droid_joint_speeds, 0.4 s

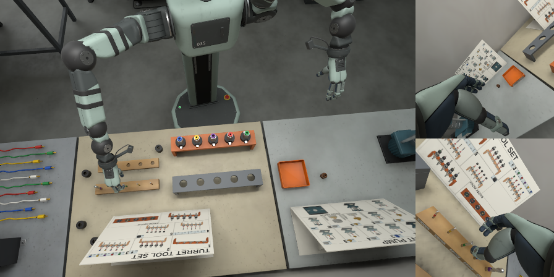R joints 128 46 -1 87 4 0 -38, 547 -470 123, -1 0 -100, 99 -16 -1, 32, tips 12 17 104, 20 62 105, 5 62 105, -8 34 55. L joints 156 -14 -59 124 -56 -11 -15, 430 344 355, 0 0 -100, -100 0 0, 81, tips 13 10 103, 18 -89 104, 3 -89 105, -11 -90 102. Torso joints 760. Base. Camera 785 -162 1087, -33 7 -94, 23 97 0

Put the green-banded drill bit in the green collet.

[-0.17, 0.01, 0.05, -0.16, -0.07, -0.03, 0.01, 0.60, 0.000, 0.000, 0.000, 0.000, 0.000, 0.000, 0.000, 0.000, 0.000, 0.000, 0.000, 0.000, 0.00, 0.00, 0.00, 0.00, 0.00, 0.00, 0.00, 0.00, 0.000, 0.000, 0.000, 0.000, 0.000, 0.000, 0.000, 0.000, 0.000, 0.000, 0.000, 0.000, 0.000, 0.000, 0.000, 0.000]
